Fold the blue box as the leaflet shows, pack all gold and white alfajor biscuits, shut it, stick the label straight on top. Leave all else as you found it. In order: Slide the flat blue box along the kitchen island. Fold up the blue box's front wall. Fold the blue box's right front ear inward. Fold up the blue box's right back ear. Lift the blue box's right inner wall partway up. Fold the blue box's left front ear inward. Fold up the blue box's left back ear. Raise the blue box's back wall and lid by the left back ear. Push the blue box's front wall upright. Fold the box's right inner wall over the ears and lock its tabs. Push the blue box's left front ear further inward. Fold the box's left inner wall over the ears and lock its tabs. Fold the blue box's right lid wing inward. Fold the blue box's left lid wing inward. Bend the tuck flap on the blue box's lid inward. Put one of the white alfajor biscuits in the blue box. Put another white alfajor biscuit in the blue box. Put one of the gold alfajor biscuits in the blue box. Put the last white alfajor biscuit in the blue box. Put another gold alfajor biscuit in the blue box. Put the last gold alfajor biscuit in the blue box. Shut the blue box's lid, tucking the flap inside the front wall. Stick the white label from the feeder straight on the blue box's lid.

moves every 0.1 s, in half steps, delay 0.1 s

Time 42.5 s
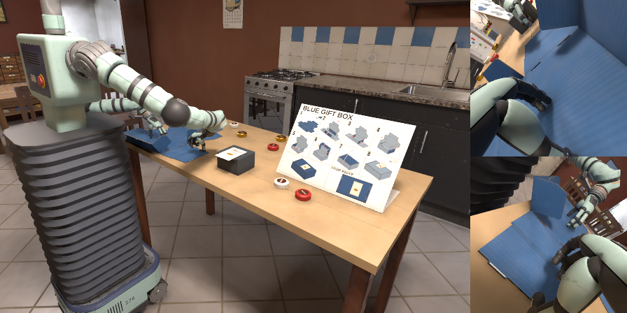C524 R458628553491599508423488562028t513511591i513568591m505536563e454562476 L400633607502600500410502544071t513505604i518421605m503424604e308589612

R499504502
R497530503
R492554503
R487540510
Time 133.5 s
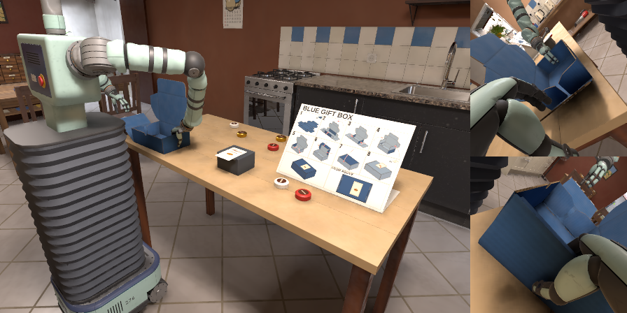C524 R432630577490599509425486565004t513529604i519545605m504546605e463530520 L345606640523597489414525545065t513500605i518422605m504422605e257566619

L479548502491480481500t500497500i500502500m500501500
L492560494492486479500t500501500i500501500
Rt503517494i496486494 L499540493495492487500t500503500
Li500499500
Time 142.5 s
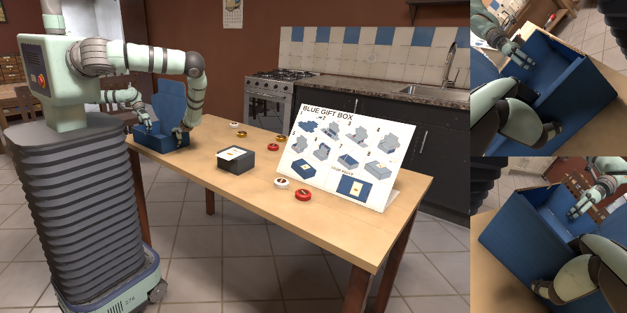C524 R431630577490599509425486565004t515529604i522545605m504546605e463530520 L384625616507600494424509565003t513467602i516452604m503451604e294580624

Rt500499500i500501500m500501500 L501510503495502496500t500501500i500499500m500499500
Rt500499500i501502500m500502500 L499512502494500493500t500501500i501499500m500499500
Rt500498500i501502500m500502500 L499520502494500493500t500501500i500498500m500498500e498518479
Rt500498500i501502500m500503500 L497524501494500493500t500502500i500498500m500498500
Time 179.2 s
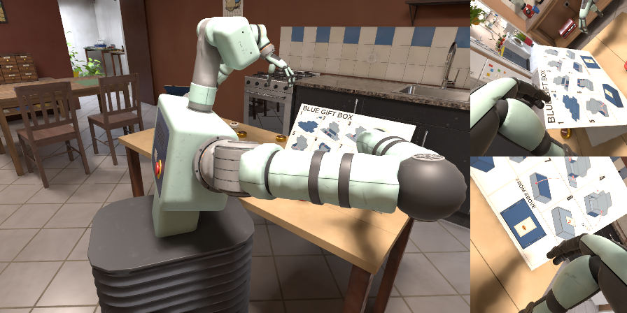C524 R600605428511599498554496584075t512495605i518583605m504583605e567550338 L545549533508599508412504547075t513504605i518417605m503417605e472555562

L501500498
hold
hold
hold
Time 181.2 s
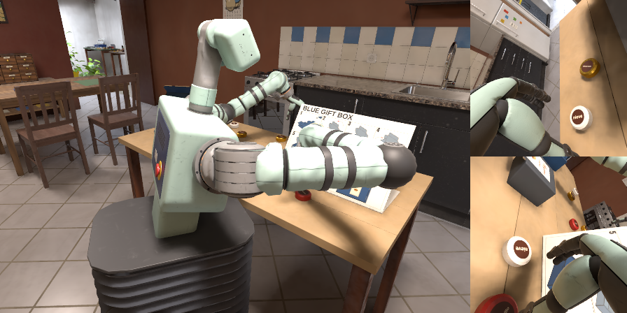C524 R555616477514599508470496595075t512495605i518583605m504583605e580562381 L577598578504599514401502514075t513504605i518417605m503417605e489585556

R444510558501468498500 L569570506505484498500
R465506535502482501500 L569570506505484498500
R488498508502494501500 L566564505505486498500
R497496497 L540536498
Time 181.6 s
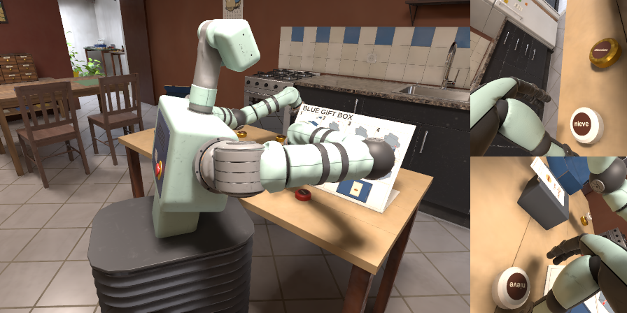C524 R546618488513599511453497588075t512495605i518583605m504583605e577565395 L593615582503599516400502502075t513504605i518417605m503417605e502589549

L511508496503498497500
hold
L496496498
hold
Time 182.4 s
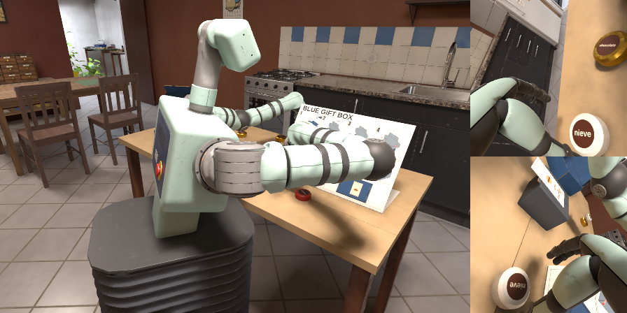C524 R546618488513598511452496588075t512495605i518583605m504583605e577566395 L597618581503598517400503500075t513504605i518417605m503417605e506589546

hold
L497496497
hold
R499516497500502500500t500505500i500495500m500494500 L493514495t500496500i500505500m500505500
R500546496 L487544494
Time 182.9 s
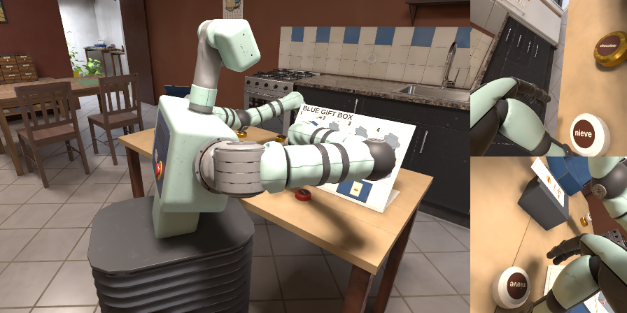C524 R546618488513598511453496588075t512495605i518583605m504583605e577565395 L596618581503598517400503500075t513504605i518417605m503417605e507589546

R500562496501502498500i500495500m500494500 L486560496500502500500i500505500m500505500
R499558497t500504500i500495500m500495501 L493558497t500498499i500505500m500505500
R499540497t500504500i500495500m500495500 L496538498t500497500i500505500m500505500
Rt500504500i500495500m500495500 L497514497t500497500i500505500m500505500
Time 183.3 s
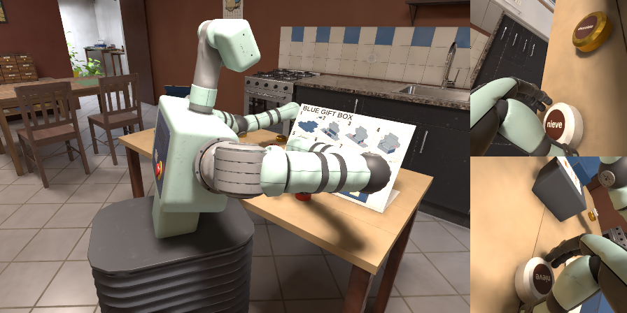C524 R546631487514598511454497589062t513501605i518576605m504576605e577574395 L595631581503598517400503501063t513499605i518425605m503423605e504595545

R497500497t500504500i500495500m500495500 Lt500495500i500505500m500505500
R497496497500500500500t500504500i500495500m500495500 Li500505500m500505500
Rt500504500i500495500m500495500 Li500505500m500505500
Rt500499500i501500500m500495500 Lt500501500i499500500m500505500
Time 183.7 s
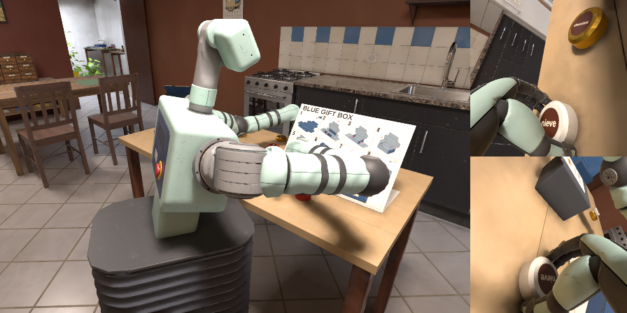C524 R546632487514598511454497589053t513505605i518571605m504570605e576576395 L595632581503598517400503501053t513495605i518430605m503429605e504596545

Rt500505500i500497500m500499500 Li500499500m500505500
Rt500513500i500493500m500498500 Lt500497500i500502500m500501500
Rt501519499i499489499m500497499 Lt500489500i500507500m500501500
Rm500495499 Lt501482499i500510499m500503499
Ri499489499m500494499 Lt501482499i500510499m500505499
Rt501517498 Lt501482498i499511498m500507498
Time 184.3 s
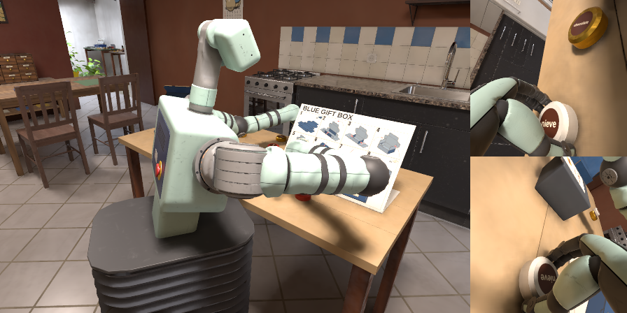C524 R546632487514598511454497589050t513507605i518569605m504569605e576576395 L595632581503598517400503501050t513494605i518431605m503432605e504596545

Li499512499
hold
Lm501506499
hold
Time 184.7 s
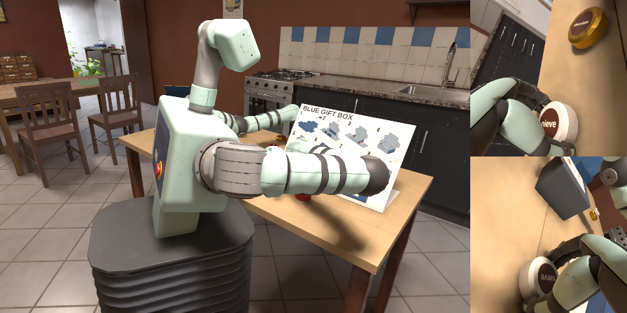C524 R546632487514598511454497589050t513507605i518569605m503569605e576576395 L595632581503598517400503501049t513494604i518432606m503432605e504596545

hold
hold
hold
R498496499 L496494498
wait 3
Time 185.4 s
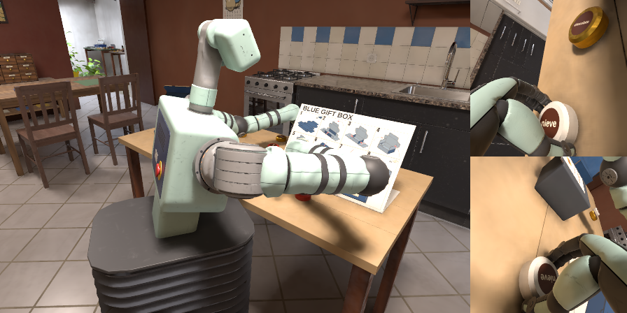C524 R546632487514598511454497589050t513507605i518569605m503569605e576576395 L595632581503598517400503501050t513494604i518432606m503432605e504595545

R497476497 L497474497
R498454495 L496452494
R502438481500504500500 L488432488
R509432460500506500500 L475418482500502500500
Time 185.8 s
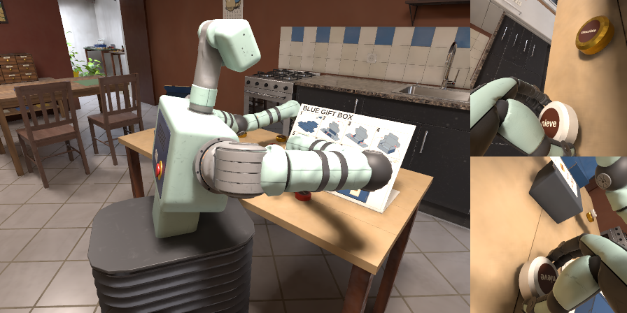C524 R546626487514598511454497589050t513507605i518569605m503569605e577572395 L594626581503598517400503501050t513494604i518432606m503432605e504594546

R516448433499510502500 L455422467498506499500
R524468410501516503500 L440430454498508499500
R526478400499518502500 L432436450497510501500
R527480398498518504500 L431436448497510503500
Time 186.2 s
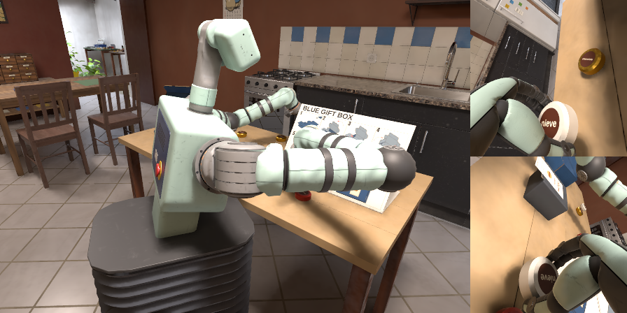C524 R551616471514598510463496593050t513507605i518569605m503569605e580564380 L584610573505598517400504505049t513494604i518432606m503432605e494593551

R528480401498518504500t500517499 L430436450497510501500
R528480401499518502500 L430438450497510501500e455482522
R526480400497516501500 L430436450497510503500e459476519
R527480398497516503500 L431436448497510503500
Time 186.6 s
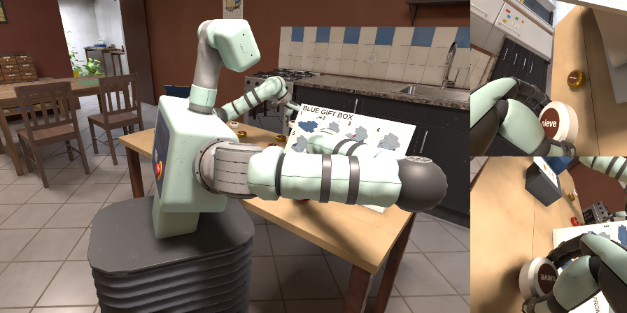C524 R558612449514599509476495597050t512507605i518569605m503569605e577559356 L569597562506599516401504513049t513494604i518432606m503432605e481591557

R527480398498518504500 L433438444497510503500
R526480400499518502500 L435444439497512503500
R529480399497518501500 L443452427495512502500
R529480399498518504500 L453460418495512502500e483468508
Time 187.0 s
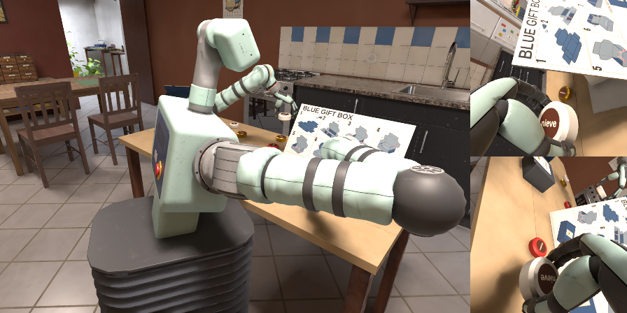C524 R564608427514599506489495599050t512507605i518569605m503569605e564552333 L555584549507599515402504520049t513494604i518432606m503432605e471582561

R528480401498518504500 L468476409497514503500e503478503
R528480401499518502500 L482492402497514501500e520486500
R529480399499518502500 L499506399496514500500e537496496
R529478399497518501500 L509516399495514502500e553506493
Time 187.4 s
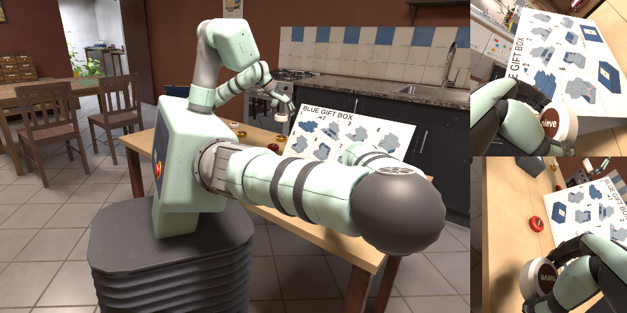C524 R571604406513599505503495600050t512507605i518569605m503569605e544545316 L550581529507599513405503530049t513494604i518432606m503432605e470576562

R528478401497518501500 L515522402497514501500e565514487
R528480401498518504500 L520528404497514501500e572522479
R529478399498518504500 L523530403496512500500e577528473
R527480405499516502500 L523530403496512500500e578530467
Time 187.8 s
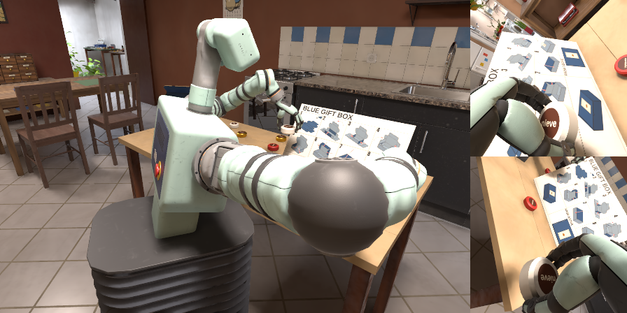C524 R578599384511599502516496599050t512507605i518569605m503569605e525538309 L554587507507599511408502539049t513494604i518432606m503432605e483578560

R515486441 L522530405496512500500e576530461
L520526410496512498500e568530460
R499498497498502499500 L512516444e543522471
hold
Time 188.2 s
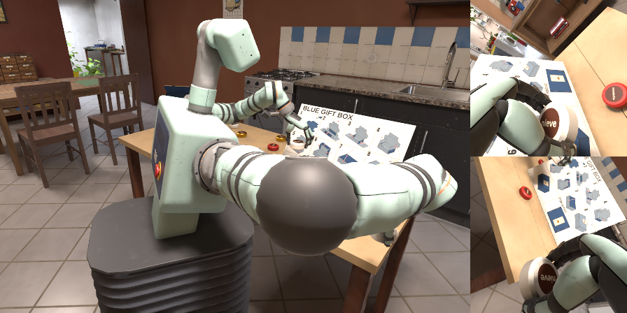C524 R581598374511599502522496598050t512507605i518569605m503569605e517537307 L559594488508599508411503546049t513494604i518432606m503432605e499584552

hold
L496496500
R497496501
hold
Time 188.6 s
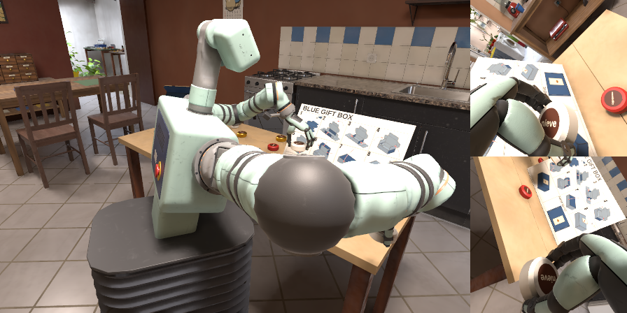C524 R581598374511599501522496597050t512507605i518569605m503569605e516537307 L559594487508599508411504546049t513494604i518432606m503432605e501585551

R499498502 L499498502
R498498504 L498500504
hold
hold
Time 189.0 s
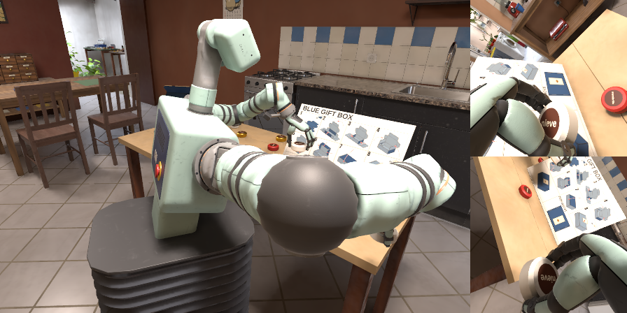C524 R581598374511599501522496597050t512507605i518569605m503569605e517537307 L559595487508599508411504546049t513494604i518432606m503432605e501585551

hold
hold
B499503506
B496507517
B492512529
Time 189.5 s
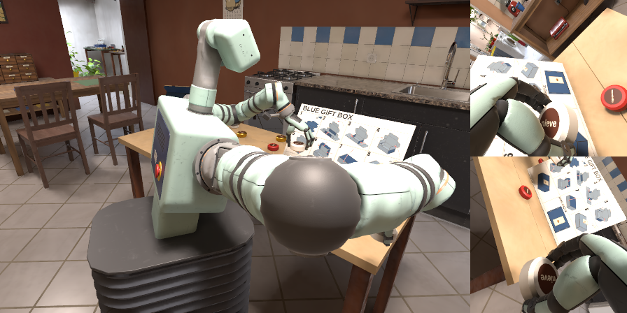C524 R581598376511599502521496598050t512507605i518569605m503569605e517537308 L558595489508599508411503545049t513494604i518432606m503432605e500585552

R493492506 B488517541
B485520551
B482523559
L498496499 B480527566
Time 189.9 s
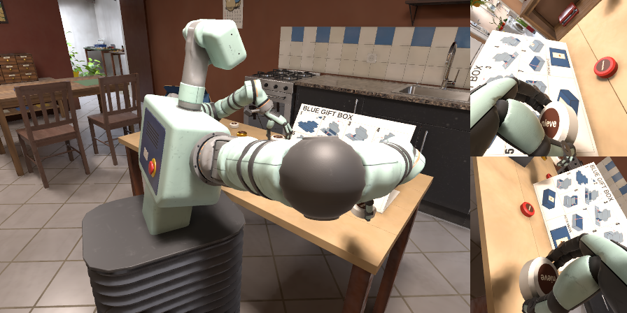C524 R578598399511599503507496600050t512507605i518569605m503569605e524537321 L540595507507599509405504532049t513494604i518432606m503432605e476585560

B479528571
B478529574
B478530575
B478529573
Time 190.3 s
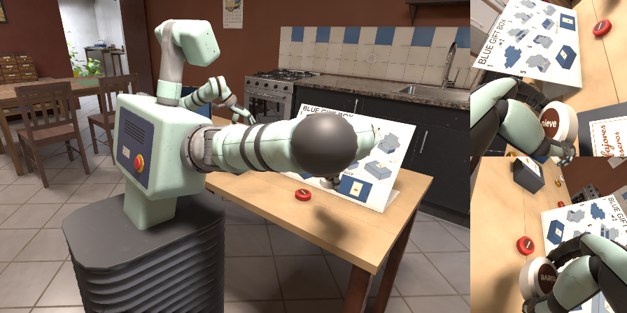C524 R567598433510599505485496599050t512507605i518569605m503569605e531537344 L506595531505599510401504511049t513494604i518432606m503432605e434585568

B479528570
B481526564
B483523557
B486519549
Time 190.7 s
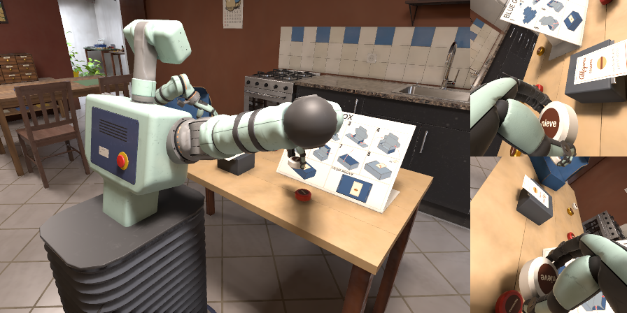C524 R550598463509599507465496594050t512507605i518569605m503569605e534537369 L469595546503599511401504490049t513494604i518432606m503432605e390585567

B489515539
B492511527
B496506514
B500503507
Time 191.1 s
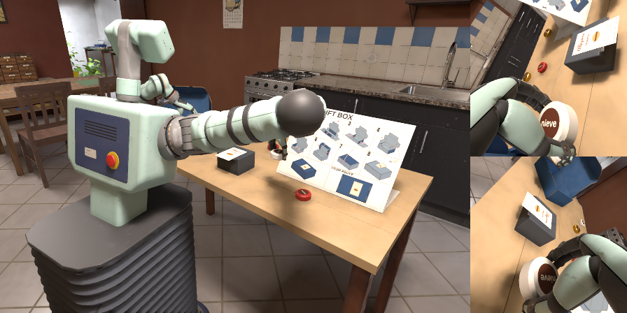C524 R539598477508599508455496589050t512507605i518569605m503569605e533537384 L450595550502599511402504479049t513494604i518432606m503432605e366585562

B506506512
B513513524
B520520538
B525526550
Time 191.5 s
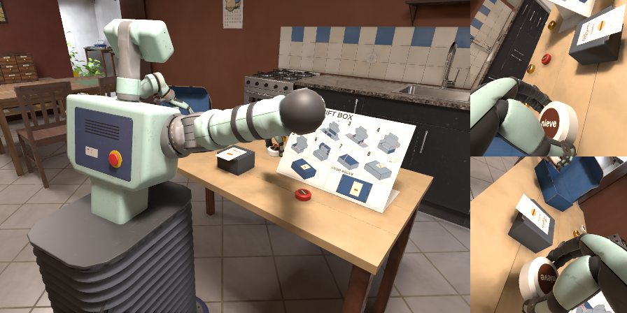C524 R536598488507599509450495587050t512507605i518569605m503569605e534537394 L443594556500599512404503474049t513494604i518432606m503432605e358585563

B530531560
B533535566
B535538570
B535538572
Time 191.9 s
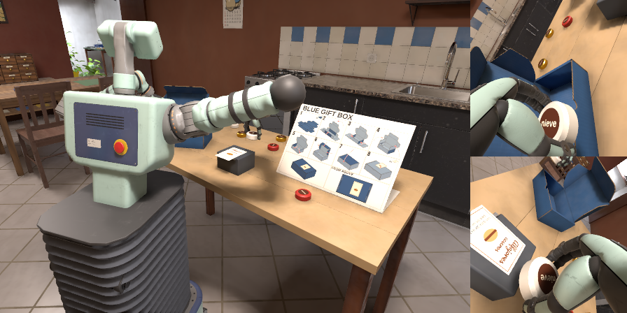C524 R518598530505599510434496575050t512507605i518569605m503569605e534537433 L413595580498599511410503456049t513494604i518432606m503432605e331585569

B533537570
B532535566
B529531558
B524525548
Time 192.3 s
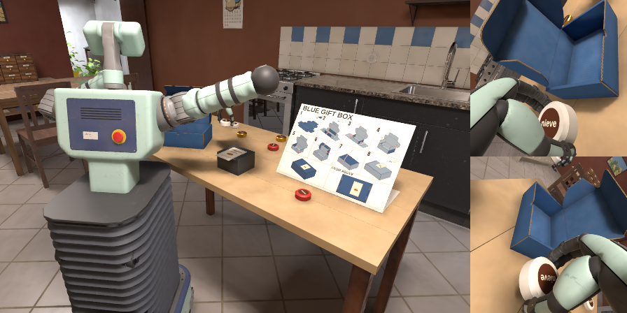C524 R489598570503599511420496560050t512507605i518569605m503569605e525537479 L376595596497599510422504438049t513494604i518432606m503432605e298585569

B518519537
B511511523
B505504509
Rt502517498m500494499
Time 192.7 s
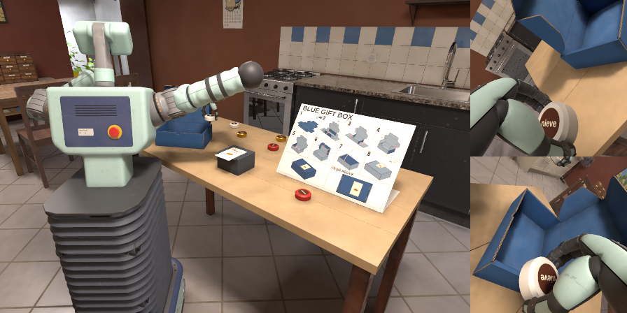C524 R472598586503599511415497552050t512507605i518569605m503569605e516537503 L358595602496599510428504431049t513494604i518432606m503432605e280585566

hold
hold
hold
hold
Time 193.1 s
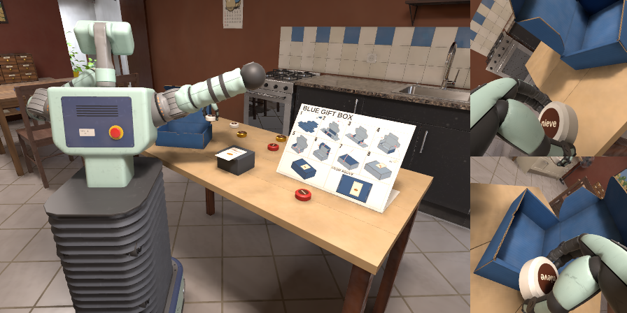C524 R474598586502599511415496552050t513507605i518569605m503569605e516537504 L359595601495599510428504431049t513494604i518432606m503432605e280585566

hold
hold
R466510509501516498500 L528508495498512499500
R431526522502532496500 L554520496496526498500
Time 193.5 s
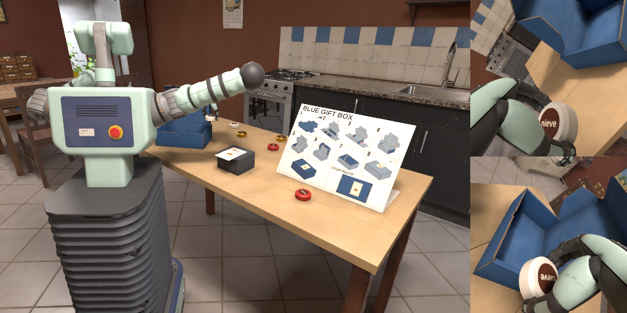C524 R472598586503599511416497554050t513507605i517569605m503569605e516537504 L360595601495599510427504432049t513494604i518432606m503432605e280585566

R415530528502536496500 L563524497497530497500
R415530528503536499500 L563522497497528497500
R428534534505536498500 L562520492497528497500e556538518
R448540543507534499500 L563520491497530497500e557538514
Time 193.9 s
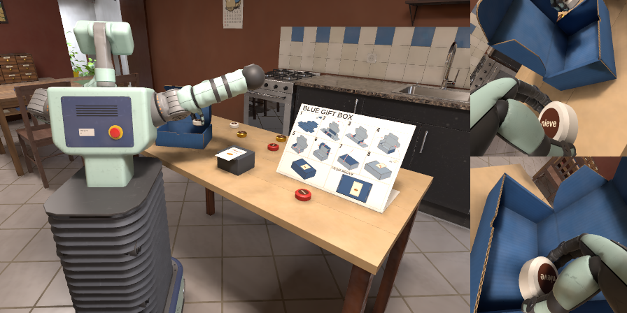C524 R455606593509599509433499574050t513507605i517569605m503569605e518540519 L374601601499600507414503449049t513494604i518432606m503432605e290592571

R480550555507532499500t500517499i500488499 L564522493497530497500e556532512
R511560559506526496500 L559520495497526497500e552526510
R516562544504516495500 L535510496499516497500
R509560524503508497500
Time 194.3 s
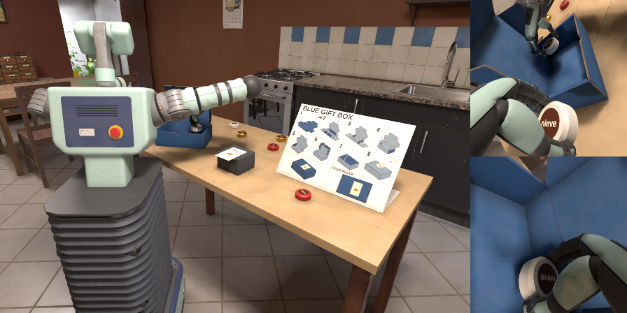C524 R453619605513599510451497587050t512507605i518569605m503569605e517552538 L388606600502600504405503468049t513494604i518432606m503432605e303598574

R501556507503504499500
R496550498
R497528497 L499498497t500482498
R499506497
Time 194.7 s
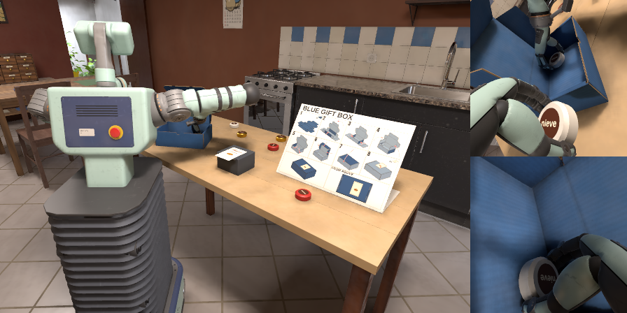C524 R454631607514598511453497588050t512506605i518569605m503569605e516561542 L388606600502600505405504469049t513494604i518432606m503432605e304599575

hold
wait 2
L496496498
R497496497 L495496498
hold
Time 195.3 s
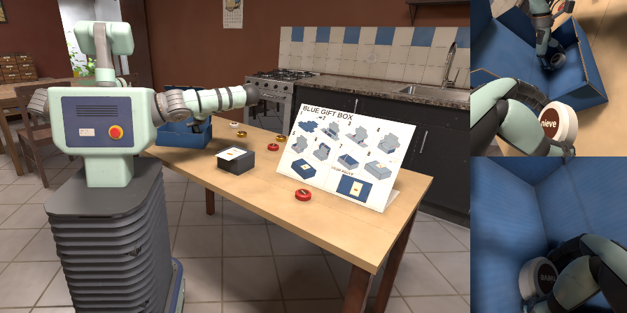C524 R454631607514598511453497588050t512506605i518569605m503569605e516561542 L388606600502600505405504469049t512494604i518432606m503432605e304599574

hold
hold
Rt500509500i500494500m500497500 L539498495502492501500
Rt500501500i500499500m500499500 L579500493505482502500e574494526
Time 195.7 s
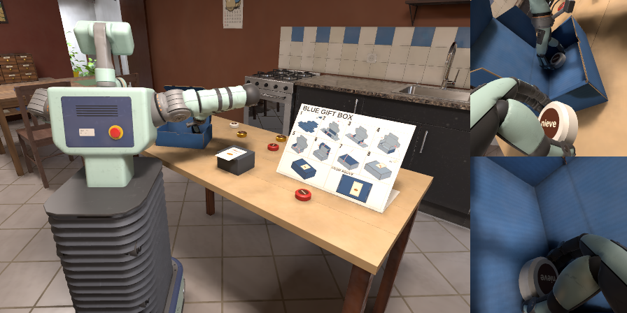C524 R454631607514598511453497588050t512506605i518569605m503569605e516562542 L389606600502600505405504468049t512494604i518432606m503432605e303599574

Rt500499500i500501500m500501500 L595500494507480503500e590492524
R501490498t500499500i500502500m500502500 L597500493509480504500e591488521
R502454496t500498500i500502500m500503500 L595500494509478504500e594486515
R501418492500498500500t500498500i500503500m500503500 L589504497508478501500
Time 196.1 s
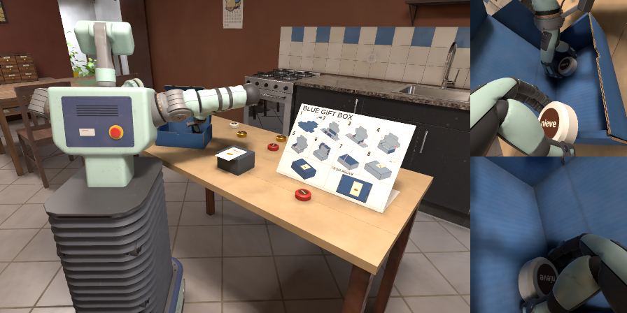C524 R454630607514598511453497588054t512504605i518571606m503570606e517561542 L410607600497599510411502454049t512494604i518432606m503432605e321596580

R495410472499490502500t500492500i500509500m500510500 L566522518508476501500
R492418448498482504500t500494500 L541542540508476501500e539488500
R516436439498478505500t501497500 L519552552508478501500e515494500
R547456438499476508500 L501554553506482501500e507512494
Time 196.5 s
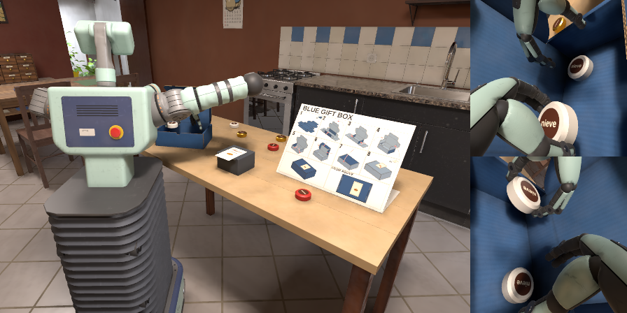C524 R454612599511599512445496583069t512498605i518579606m503580606e518549533 L423614606493599514421503439049t512494604i518432606m503432605e336594581

R570474446500480509500 L496556533504488500500
R585484456503484508500e484456401 L497552512
R594486471507486505500e487482420 L497550501t502482499i500511498m500506500
R593482486507486503500 L499544497
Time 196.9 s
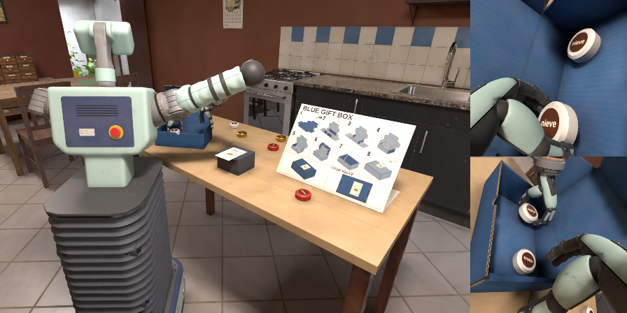C524 R471607589503599515434491574069t513498605i518580606m503581606e516536509 L423627613491598515425504434049t512494604i518432606m503432605e337597579

R584480513509488500500 L501526498500500500500
R568476539510492498500
R544478559505494498500
R522482569503496499500
